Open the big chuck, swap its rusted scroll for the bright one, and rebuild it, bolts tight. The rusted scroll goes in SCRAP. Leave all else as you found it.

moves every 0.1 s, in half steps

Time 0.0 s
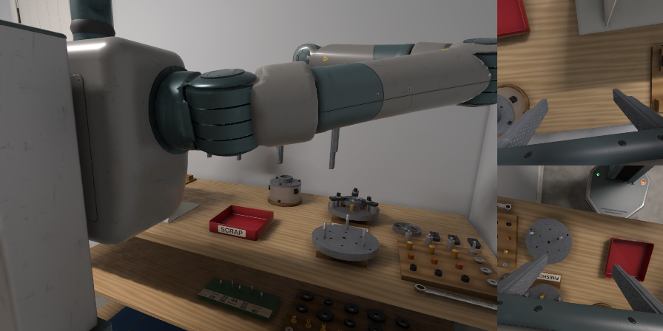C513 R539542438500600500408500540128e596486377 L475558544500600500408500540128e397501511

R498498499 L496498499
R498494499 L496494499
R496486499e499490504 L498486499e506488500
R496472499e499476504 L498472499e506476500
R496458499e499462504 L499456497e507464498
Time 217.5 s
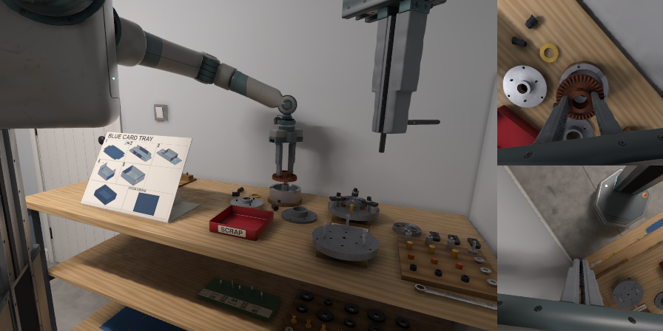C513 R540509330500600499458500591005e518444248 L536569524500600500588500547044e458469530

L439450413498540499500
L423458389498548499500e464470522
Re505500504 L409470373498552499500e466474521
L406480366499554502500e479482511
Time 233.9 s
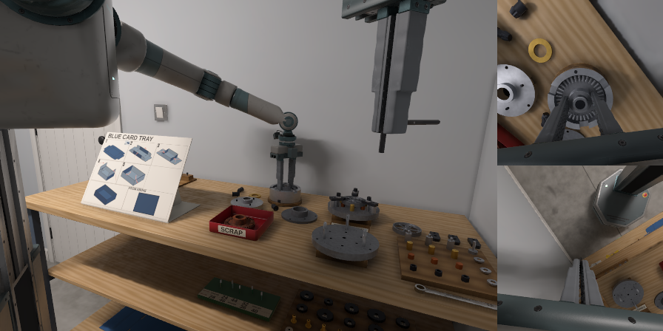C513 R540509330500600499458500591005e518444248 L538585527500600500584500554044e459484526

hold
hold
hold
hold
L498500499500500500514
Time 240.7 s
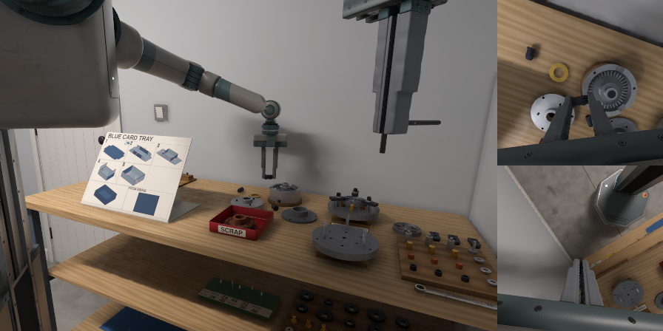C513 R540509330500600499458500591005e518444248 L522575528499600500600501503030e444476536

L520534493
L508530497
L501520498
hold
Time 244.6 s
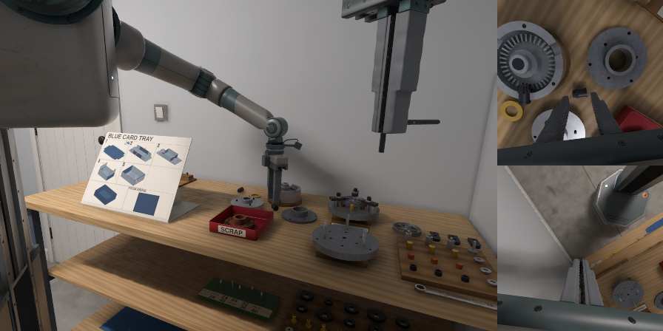C513 R540509330500600500458500591005e518444248 L525589502500600500530500405042e454482529

hold
L502502501
L506506502
L506510502
L503512503
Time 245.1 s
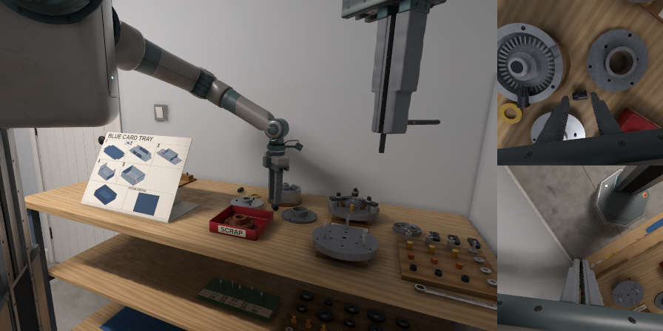C513 R540509330500600500458500591005e518444248 L526590502500600500530500405042e455483529

L499522502
L497532501
L497532501
L498526499
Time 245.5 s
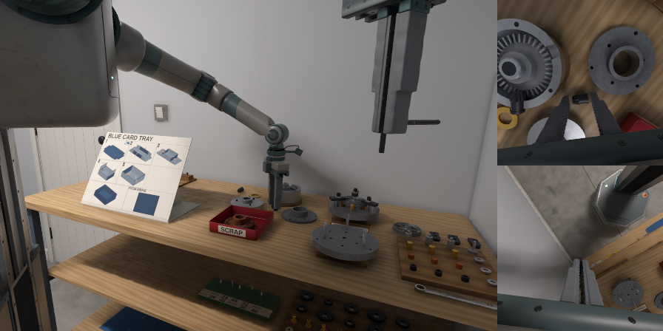C513 R540509330500600500458500591005e518444248 L526595503500600500530500405042e455486528

hold
hold
hold
L498498499501500498460
L497498501500500500460
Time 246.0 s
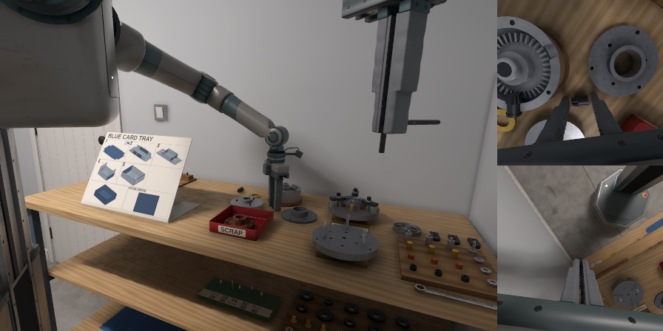C513 R540509330500600500458500591005e518444248 L526597502500600500530500405042e456487527

L497498501500500500460
L497498501500500500490
L498498499500500500490
L498498499500500500490
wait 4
L498490499
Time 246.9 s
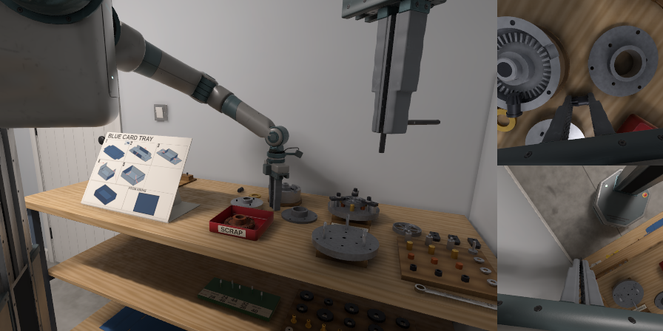C513 R540509330500600500458500591005e518444248 L526597502500600500530500405030e456487527

L498480499
L497464501501496498500
L499448502500492500500
L506424507500488500500e500458511
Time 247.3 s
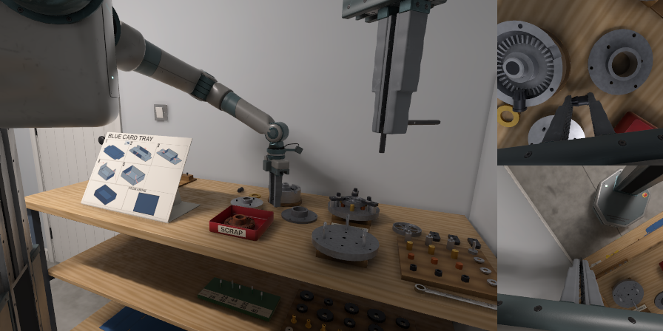C513 R540509330500600500458500591005e518444248 L526592502500600500532500405030e455484528

L517402513500484500500
L536382529500478500500
L558376544500476500500
L585396563499474502500
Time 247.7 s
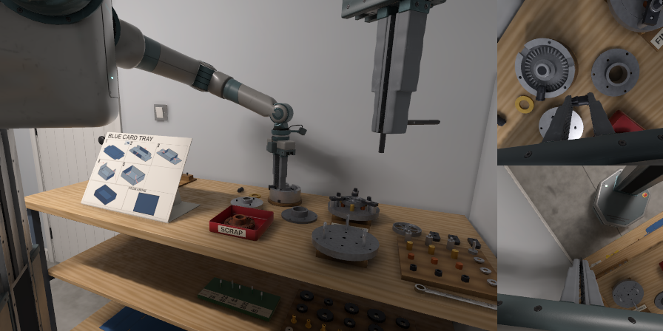C513 R540509330500600500458500591005e518444248 L531574507501600500542500409030e455475530

L598430568500474500500
L576494553500480500500e561508459
L542544531e545528466
L513570511503496499500
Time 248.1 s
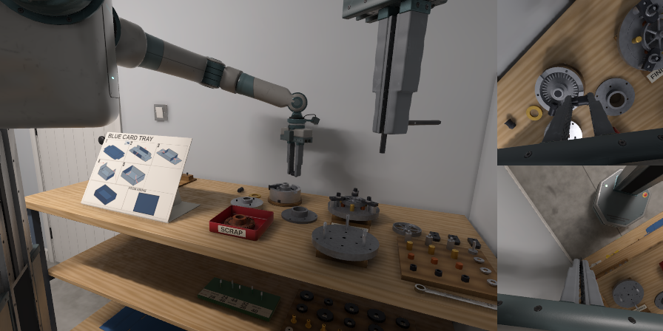C513 R540509330500600500458500591005e518444248 L545568515499600499553499415030e464474525

L499568504
L496552500
L496538500
L498522499
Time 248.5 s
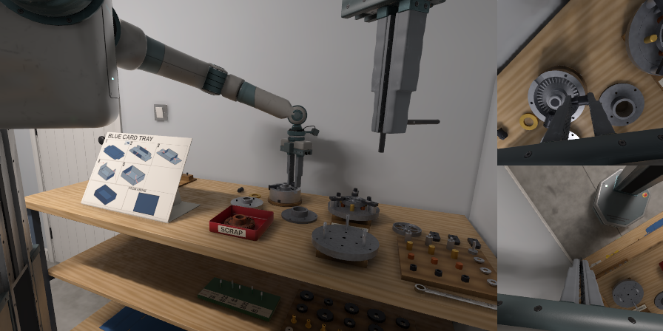C513 R540508330500600500458500591005e518444248 L545579516500600500554500416030e466480522

L498510499
hold
hold
hold
hold
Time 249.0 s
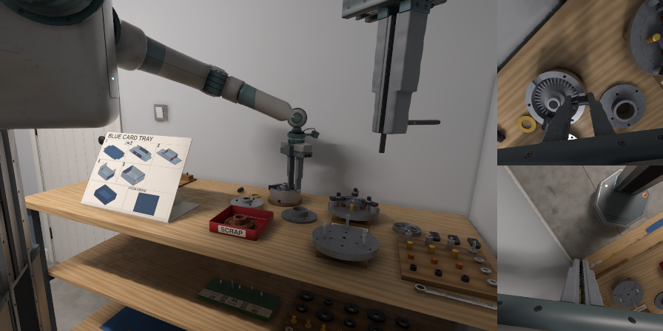C513 R540509330500600500458500591005e518444248 L545581516500600500554500416030e466481522

hold
L497500501
L497504501
L497508501
L498510499
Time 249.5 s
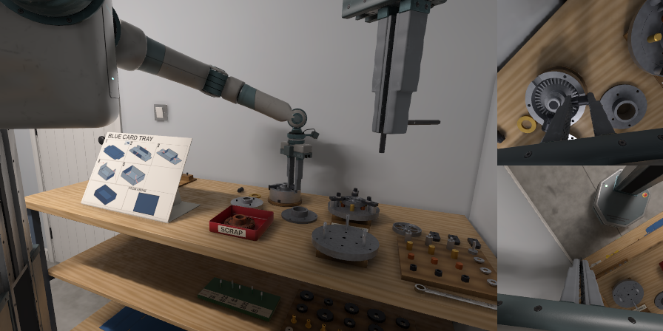C513 R540509330500600500458500591005e518444248 L545582516500600500554500416030e466482522

L498512499
L498512499
L497510501
L497508501
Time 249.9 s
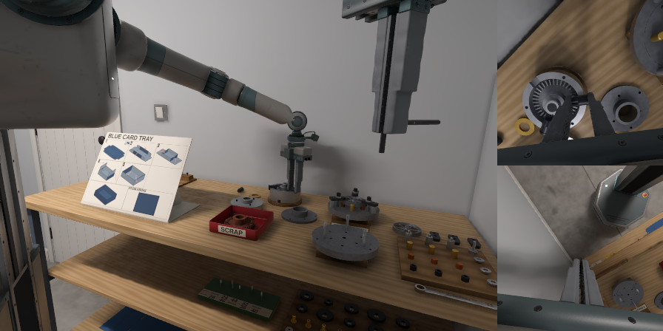C513 R540509330500600500458500591005e518444248 L545584516500600500554500416030e467483521

hold
L496502499
hold
hold
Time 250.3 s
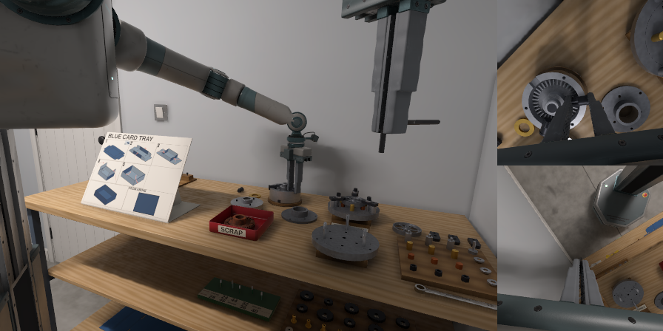C513 R540509330500600500458500591005e518444248 L545585516500600500554500416030e466483521

L496502499500500500510
L496502499500500500504
hold
hold
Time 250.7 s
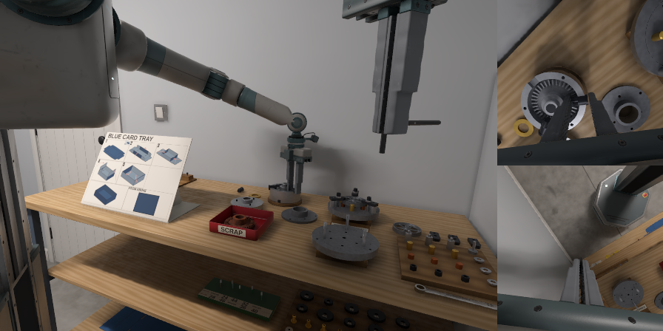C513 R540509330500600500458500591005e518444248 L545585516500600500554500416034e466484521

L497496501
L497480501
L497460501500496500500
L489442506500480500500
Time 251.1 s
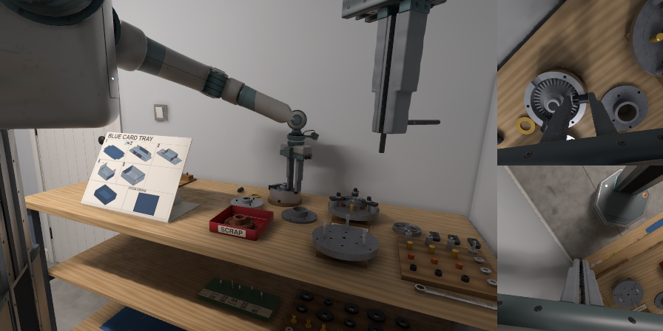C513 R540509330500600500458500591005e518444248 L545582516500600500555500416034e466482522

L475436516500458500500e480460524
L445440537500430500500e455458540
L418446557500408500508e426462553
L392460574498392499500e399472562
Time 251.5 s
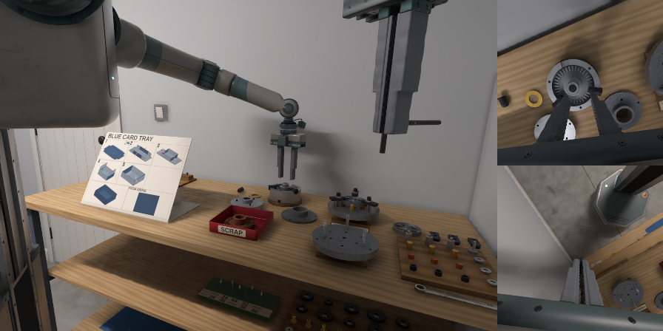C513 R540509330500600500458500591005e518444248 L536572523500600501584500445042e458475529

L378474584498382499500e387480560
L370490589497378501500e381486553
L370502589499376502500e389490543
L371516590499376502500
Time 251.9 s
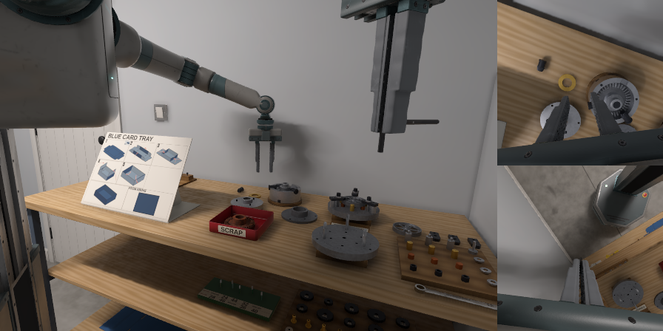C513 R540509330500600500458500591005e518444248 L515570538500600500599500514042e437472539

L377528586499376502500
L386544579499384502500
L402558567500394500500
L430564548500410500500
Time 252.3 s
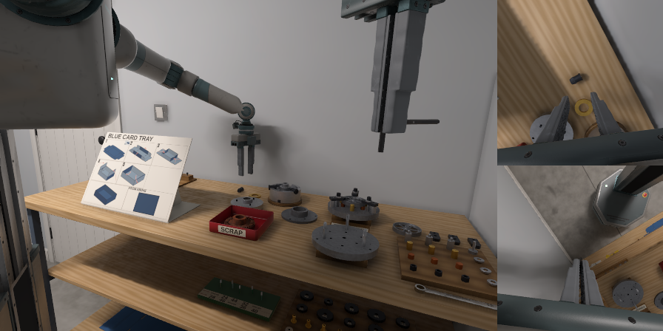C513 R540508330500600500458500591005e518444248 L496578551500600500569500573042e421474543

L454566530500428500500e490522498
L479558511500454500500
L490548503502476501500
L496528499
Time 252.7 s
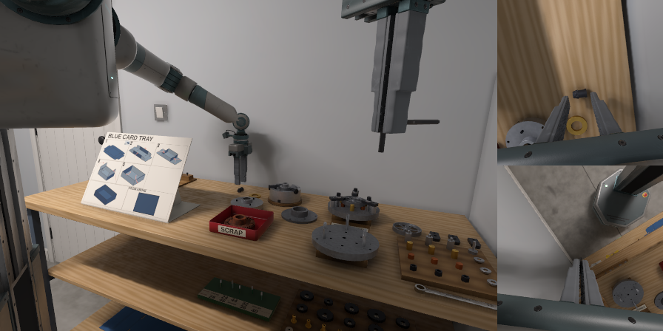C513 R540509330500600499458500591005e518444248 L493588554500600500547500588042e419477542

L498512499
hold
L498498499500500500500
hold
hold
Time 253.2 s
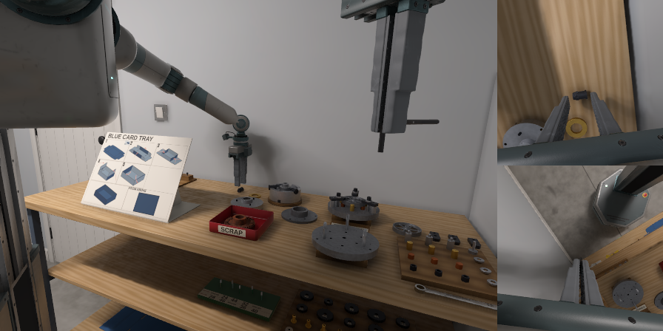C513 R540508330500600499458500591005e518444248 L492589554500600500546500589042e420478542

L498504499
L496514499
L496528499
L496536499
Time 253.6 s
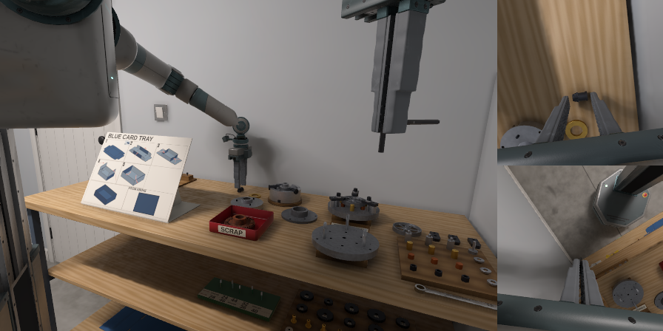C513 R540508330500600499458500591005e518444248 L492592554500600500546500589042e421479542

L498534499
L499526497
hold
hold
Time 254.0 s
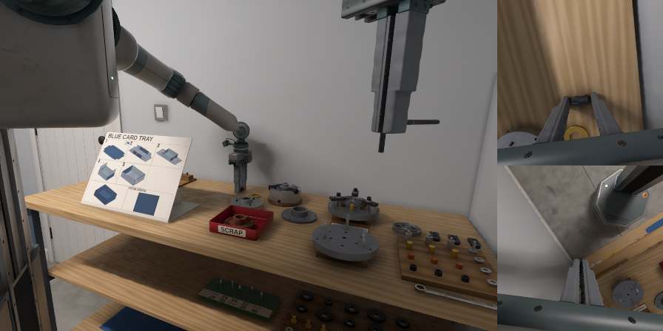C513 R540508330500600499458500591005e518444248 L492597554500600500546500589042e422482541

hold
L498498499500502500460
L498498499500502500460
L498498499500500500470
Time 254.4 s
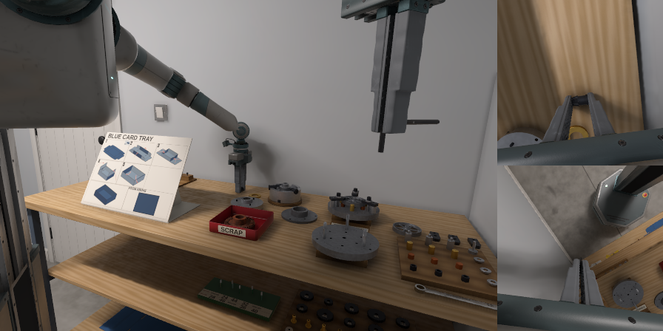C513 R540508330500600499458500591005e518444248 L492597554500600500547500588030e422482541

hold
hold
hold
L498490499
L498480499
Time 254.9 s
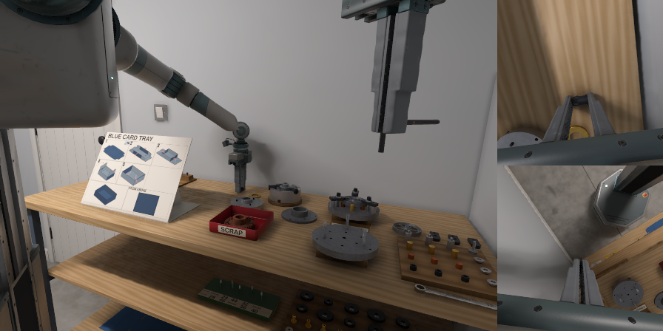C513 R540508330500600499458500591005e518444248 L492596554500600500547500588030e422482541

L501464498
L506450496
L520428493
L540412485e518464503
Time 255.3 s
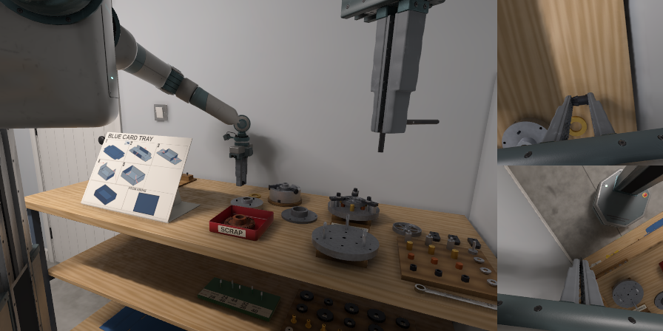C513 R540508330500600499458500591005e518444248 L494588553500600500547500589030e421479542

L573406477e551466496
L607410466e580472486
L633426459e613486473
L646446453e629496459
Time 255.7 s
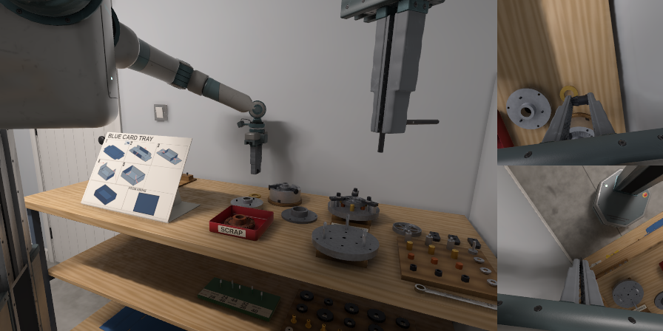C513 R540508330500600499458500591005e518444248 L512574548500600500547500589030e431474540

L651468453e643506445
L646486453501498498500
L626506461
L603522466
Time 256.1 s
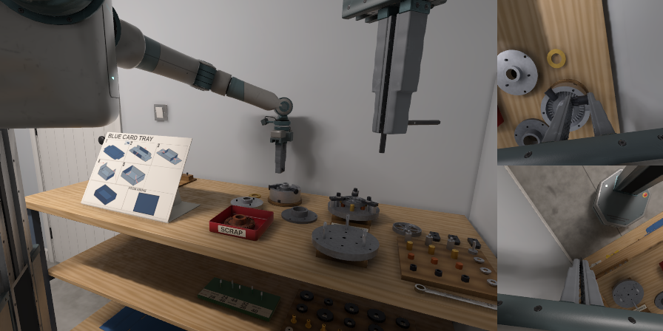C513 R540509330500600499458500591005e518444248 L537572541499600499546501589030e454476531

L569536477
L539542487
L517540496
L505532498
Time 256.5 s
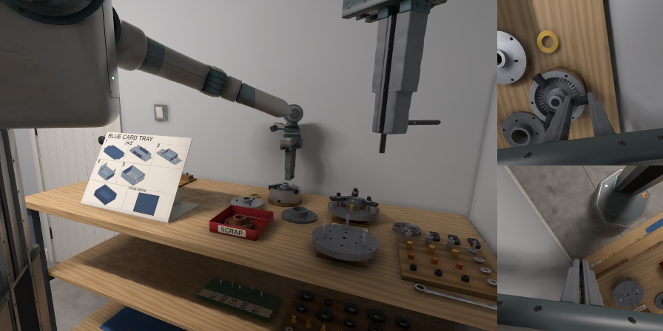C513 R540509330500600500458500591005e518444248 L544578539500600500546500589030e465481523

L500520500
L498508499
hold
hold
hold
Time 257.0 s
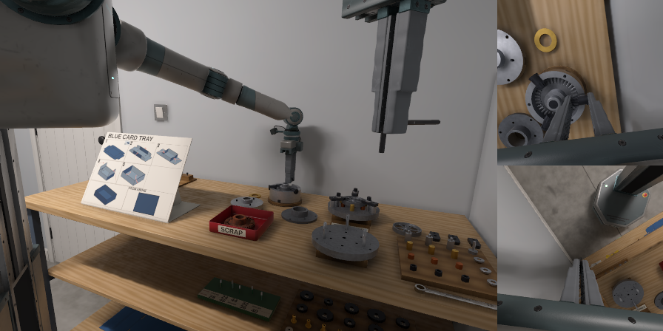C513 R540509330500600500458500591005e518444248 L544581539500600500546500589030e466483522

L496502499
L496504499
L497508497
L498510499
